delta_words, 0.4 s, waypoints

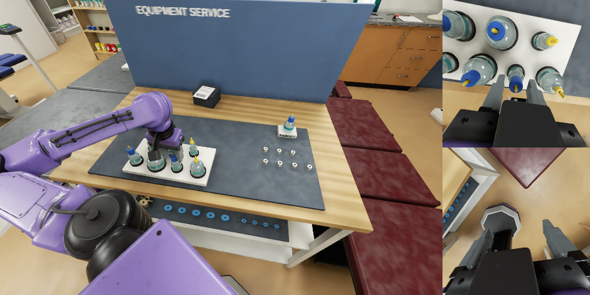R 456 358 -10, 0 100 0, 71 0 -71, 94. L -163 466 385, 2 99 11, 98 0 -21, 42. Base. Head 41 48. Camera 570, 0 74 67, 100 0 0

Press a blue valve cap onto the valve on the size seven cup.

R right 0 L left 15 up 45 away 17 ccw 5 B500500500
